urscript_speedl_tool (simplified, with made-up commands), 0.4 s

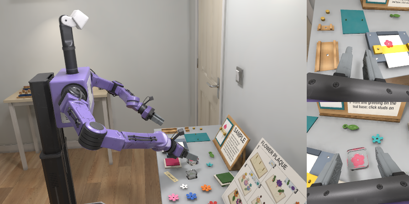R 150 692 1201, 74 57 36, 44 0 -90, 71. L 16 645 1524, 80 57 -19, -22 0 -97, 26. Base. Camera 750, -2 32 95, 100 5 0

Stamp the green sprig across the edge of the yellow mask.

right: speedl(in_tool([-0.050, 0.147, -0.167, -0.18, 0.00, 0.12]), a=5)
right: rq_move(62)
left: speedl(in_tool([0.000, 0.000, 0.000, 0.00, 0.00, 0.00]), a=5)
left: rq_move(186)
set_base([0.000, 0.000, 0.000])
